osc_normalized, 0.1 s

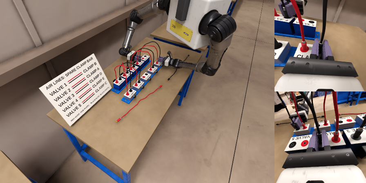R 200 -330 92, -50 86 -8, 87 50 0, 12. L 6 -274 67, 49 -87 -9, -87 -49 0, 12. Base. Camera 772 719 885, -33 -62 -71, -89 46 1

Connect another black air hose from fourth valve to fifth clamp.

[0.000, 0.000, -0.005, -0.008, 0.001, -0.001, 1.00, -0.003, 0.002, -0.003, 0.001, 0.005, -0.004, 1.00, 0.000, 0.000, 0.000]
